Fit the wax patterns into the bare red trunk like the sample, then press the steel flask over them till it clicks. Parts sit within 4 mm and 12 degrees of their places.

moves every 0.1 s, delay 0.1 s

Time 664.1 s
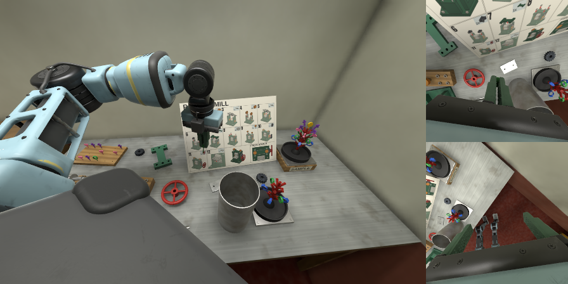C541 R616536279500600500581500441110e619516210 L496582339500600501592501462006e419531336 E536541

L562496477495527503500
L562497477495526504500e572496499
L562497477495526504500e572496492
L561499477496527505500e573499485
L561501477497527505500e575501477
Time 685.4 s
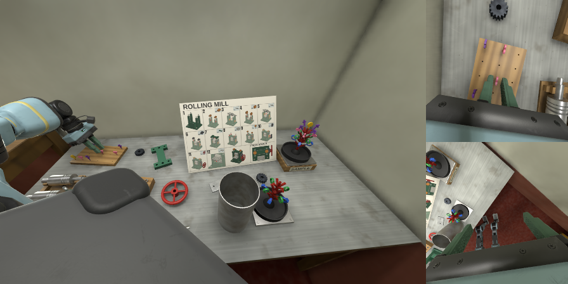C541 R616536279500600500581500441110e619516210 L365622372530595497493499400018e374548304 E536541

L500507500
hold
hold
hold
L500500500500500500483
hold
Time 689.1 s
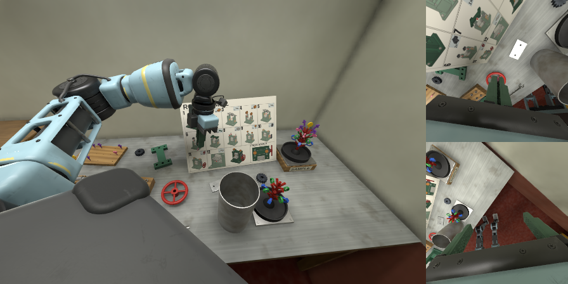C541 R616536279500600500581500441110e619516210 L496586341485598490552499414003e431539340 E536541

L565501483497491505500e569487501
L564502483496492505500e570485494
L564501484496492505500
L563503484496492505500
L563503484496492504500
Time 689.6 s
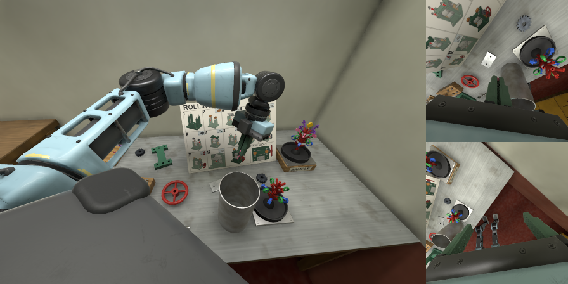C541 R617536279500600500581500441110e619517210 L527587334477596482564500423003e462536338 E536541

L557503484496492503500
L547504486496493503500
L540505488497495502500
L527513485498496502500
L513520482499497502500e512509490
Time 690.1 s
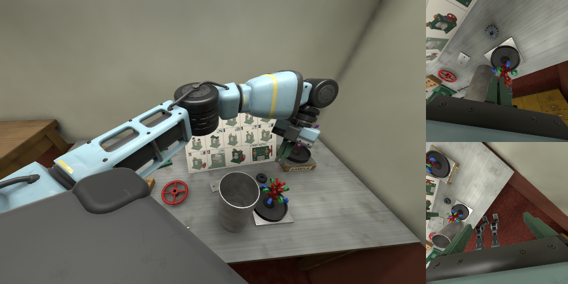C541 R617536279500600500581500441110e619517210 L555588326474592471574500432003e495539323 E536541

L501520485499498501500
L496513490
L496506496
hold
L500501500
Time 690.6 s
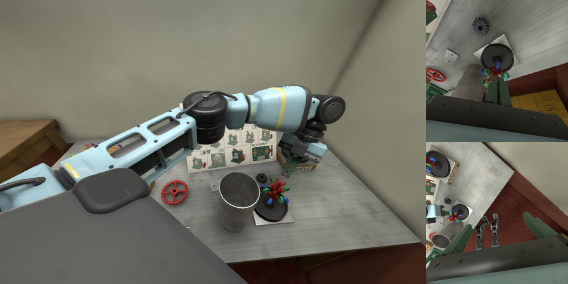C541 R616536279500600500581500441110e619516210 L557596319473591469576500435003e496543322 E536541

hold
hold
L499501500
L499502499501500500500
L499502499
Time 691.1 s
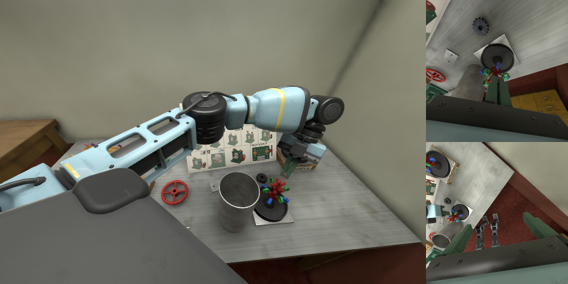C541 R616536279500600500581500441110e619516210 L557596319473591469576500435003e496543322 E536541

L499502499
L498503499
L498503498
L499502499
L499501499
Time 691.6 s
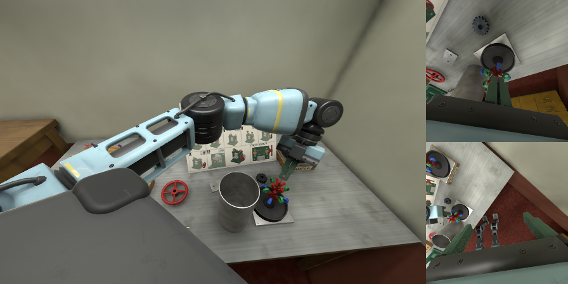C541 R616536279500600500581500441110e619516210 L556598318473592470576501435003e495544323 E536541

L499502499
L498503498
L497505497
L497506496
hold
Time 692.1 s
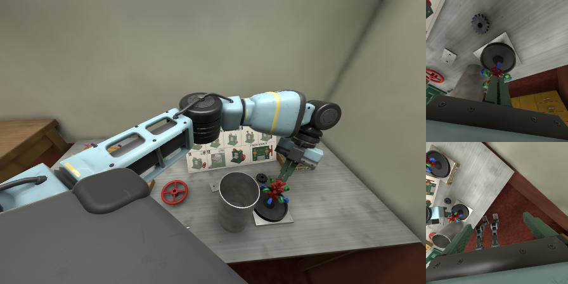C541 R616536279500600500581500441110e619516210 L555599317473592470576501435003e494544324 E536541

hold
L500500500500500500521
hold
hold
hold
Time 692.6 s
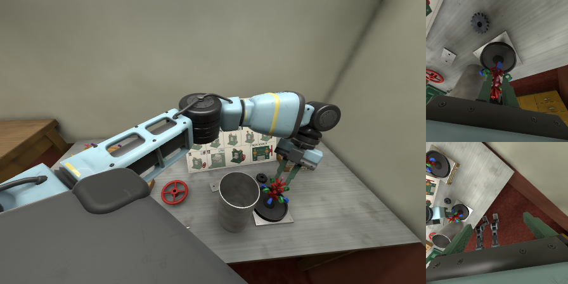C541 R616536279500600500581500441110e619516210 L555600316473592470576501435024e493545324 E536541

hold
L503496503
L506490507
L508481512500499500500
L507475517500498499500
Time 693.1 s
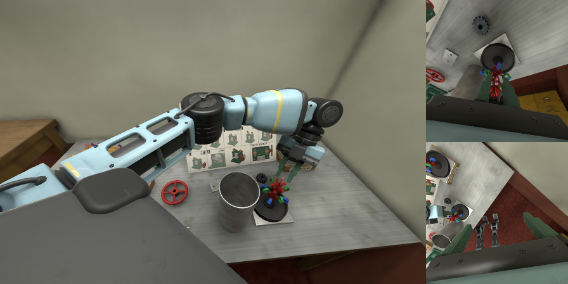C541 R616536279500600500581500441110e619516210 L557595319473591470576501435024e496543322 E536541

L494480517502495498500
L476492512503492498500e465490525
L465498509504490498500e452491531
L458499509504488498500e444486529
L450501509505485497500e435487528
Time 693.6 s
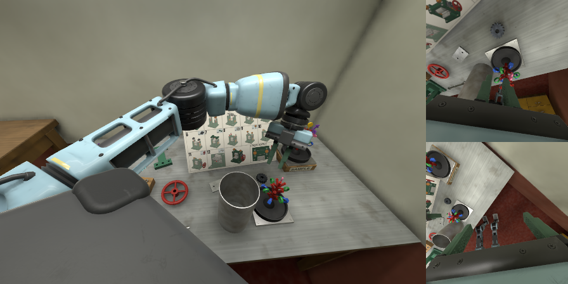C541 R617536279500600500581500441110e619516210 L548590325480594472584501445024e485538330 E536541

L443502509505483497493e428491524
L438502510506482497500e424495517
L435502512506482498500e423496509
L434502512507482498500e423496501
L433503512507481499500
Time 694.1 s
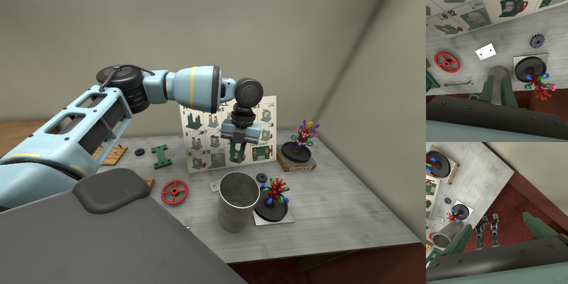C541 R616536279500600500581500441110e619516210 L512591332495598480597500478017e438533340 E536541

L433502513507481500500
L433502514507481500500
L433502515507482501500
L433502515507482501500
L433502516508481502500
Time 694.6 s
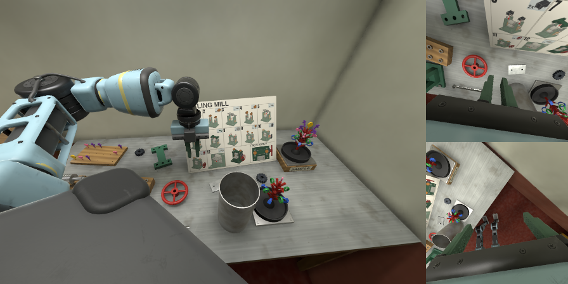C541 R616536279500600500581500441110e619516210 L476592339501600492599500513017e400538329 E536541

L433502518508481502500
L432502519507481503500
L432502519507481504500
L433502520507481504500
Re500499500 L433502521507482504500e473516463
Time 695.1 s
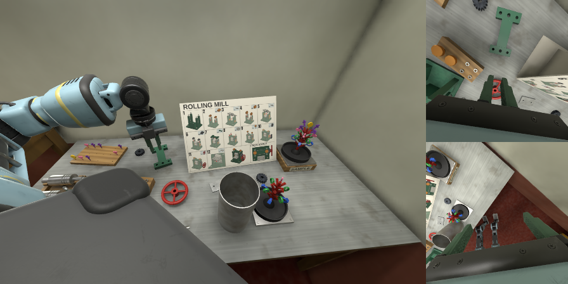C541 R616536279500600500581500441110e619516210 L440593349496600506588501547017e376546307 E536541

L433502522506481505500e479516467
L433502523506481505500e484513471
L433502524506481506500e488507477
L433501525505481506500e492504483
L434501525505481506500e496503490
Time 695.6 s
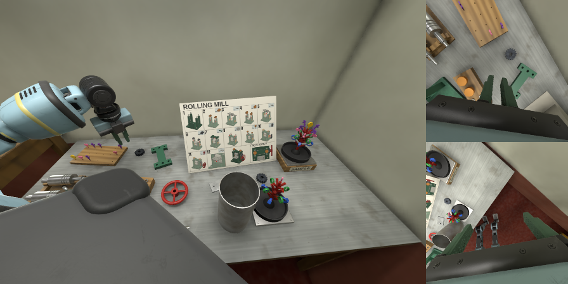C541 R616536279500600500581500441110e619516210 L408594359485598513569501572017e368551294 E536541

L434500526505482507500e498501495
L434501526505482507500e500499500
L434501526504481507500e502497505
L434501526503481508500e505495511
L435502526503482508500e508493518
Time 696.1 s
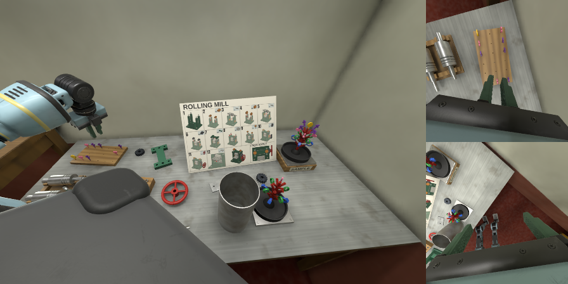C541 R616536279500600500581500441110e619516210 L368595374468594511537501593017e368551293 E536541

L435505526503482508500e511491523
L439513524502483508500e516492527
L451528520501486506500
L465538516501489505500
L480540511502494504500
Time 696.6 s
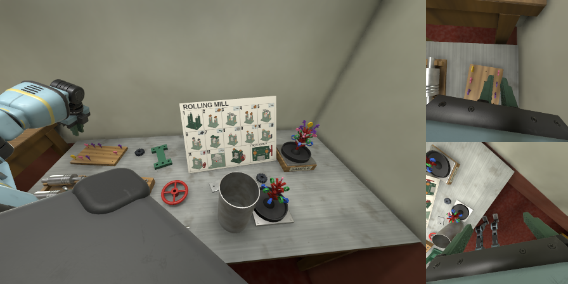C541 R616536279500600500581500441110e619516210 L339606384455589502509502600017e376548307 E536541

L492534506502498502500
L498525503
L500515502
L501507502500500500500
hold
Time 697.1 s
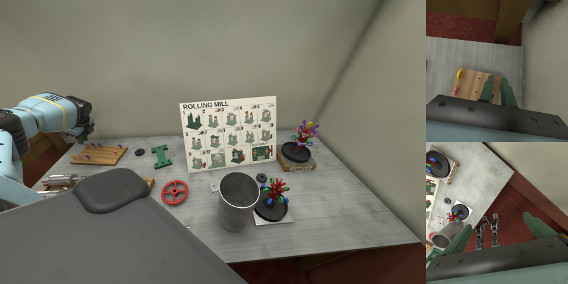C541 R616536279500600500581500441110e619516210 L337617385453588502507501600017e379548311 E536541

L501500500
hold
hold
L501504500
L501509500500501501500
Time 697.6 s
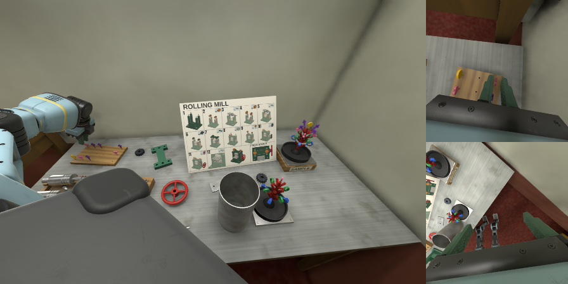C541 R616536279500600500581500441110e619516210 L337617385454589502507501600017e379548311 E536541

L501512500
L501512500
L500510500
L500507500
hold
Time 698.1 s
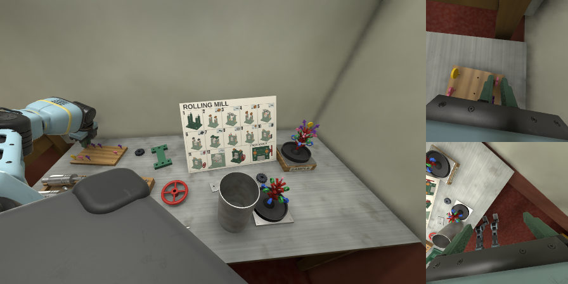C541 R616536279500600500581500441110e619516210 L337623385453588503508501600017e380549313 E536541

hold
L500500500500500500483
hold
hold
hold
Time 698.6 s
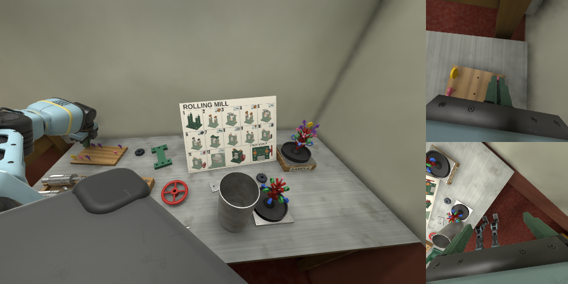C541 R616536279500600500581500441110e619516210 L337624385453588503508501600003e381549313 E536541

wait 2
L500493500
L500485500
L500474499
L502464499
L508453497500501499500
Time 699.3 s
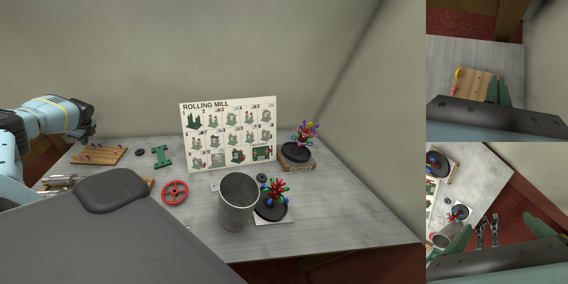C541 R616536279500600500581500441110e619516210 L338617385453588503508501600003e379548310 E536541

L518448494499502498500
L535456489499503496500e488503481
L551468484499505495500e489507481
L560482481499506494500e489506483
L565493480498506493500e494504489
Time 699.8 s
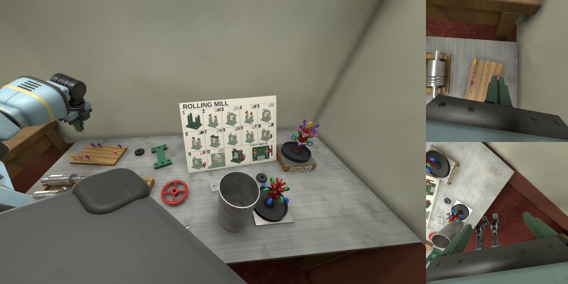C541 R616536279500600500581500441110e619516210 L352594380457590505513501599003e372548301 E536541

L567499480497506492500e497504494
L568499480498506492500e499503498
L568499479498506492500e500501500
L568500478497506492500e503498506
L568500479497506492500e506497510
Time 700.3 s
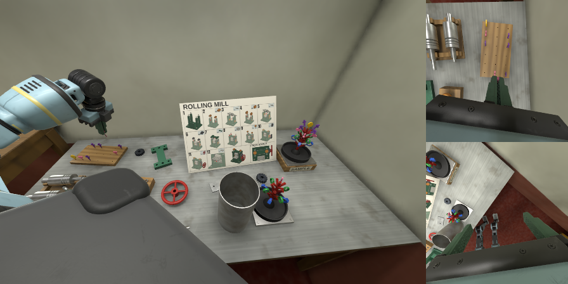C541 R616536279500600500581500441110e619516210 L386592370470595507524500597003e370550297 E536541

L569499479497506493500e508496514
L569499479497506493500
L568499479497506493500
L568499478497506492500
L568499478496506492500
